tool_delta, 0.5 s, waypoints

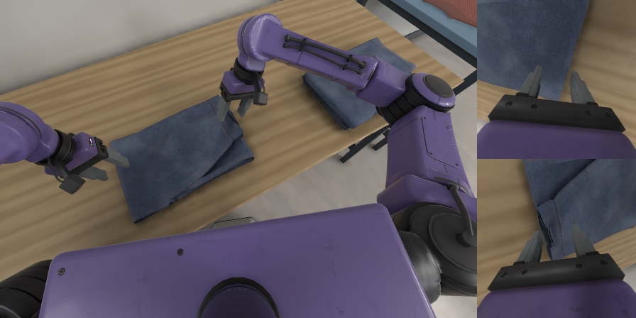R -20 455 348, -30 94 -16, -83 -34 -44, 58. L -318 460 180, 19 98 10, -86 22 -46, 54. Base. Head -9 66. Camera 1347, 0 91 41, 100 0 0

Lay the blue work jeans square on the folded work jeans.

R502487523505500499502 L499511526500500500498 B500500500
